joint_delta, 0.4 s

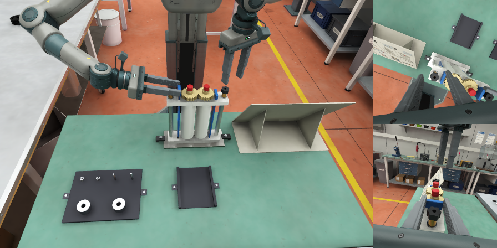R joints 48 55 -73 109 -36 37 -90, 506 -81 1057, 0 98 -21, 100 0 0, 41. L joints 107 29 -109 114 -80 75 -69, 531 105 1123, -1 0 -100, 50 -87 -1, 54. Torso joints 846. Base. Camera 1172 -111 1602, -67 7 -74, 7 100 4

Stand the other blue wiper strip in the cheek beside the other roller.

R499496501491501510496490 L500500500499500500500500
